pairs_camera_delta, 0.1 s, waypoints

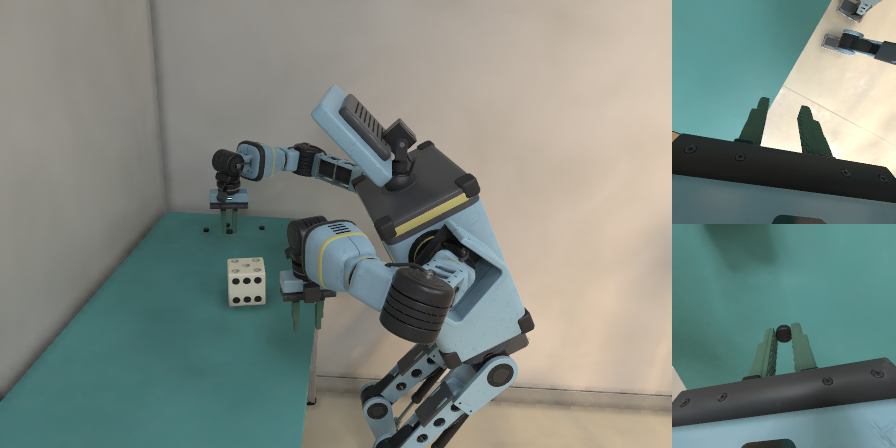R -324 14 1628, -6 92 38, -98 2 -20, 19. L -62 213 1142, -4 92 39, 97 -6 25, 36. Base. Camera 786, 5 -92 -39

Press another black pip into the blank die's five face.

R: position x=+13 y=+16 z=-46 rotation rx=-0.4 ry=+0.1 rz=-0.3 grip=-9 | L: position x=+0 y=-1 z=+0 rotation rx=+0.3 ry=-0.3 rz=-0.1 | base forward=+0 left=+0 turn_left=+0.0
